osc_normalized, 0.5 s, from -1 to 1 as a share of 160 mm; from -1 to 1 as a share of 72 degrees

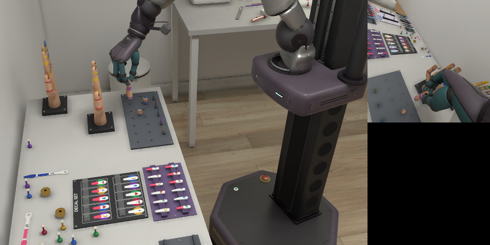R 536 -195 923, 0 0 -100, 95 32 0, 5, tips 15 36 124, 24 57 125, 6 56 125, -10 43 56, -22 42 51. Base. Camera 922 966 1629, -37 -72 -58, -90 44 1

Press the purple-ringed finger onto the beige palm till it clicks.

[0.341, -0.233, 0.345, -0.001, -0.006, -0.309, 1.00, 0.000, 0.000, 0.000, 0.000, 0.000, 0.000, 0.000, 0.000, 0.000, 0.000, 0.000, 0.000, 0.000, 0.000, 0.000, 0.000, 0.000, 0.000]
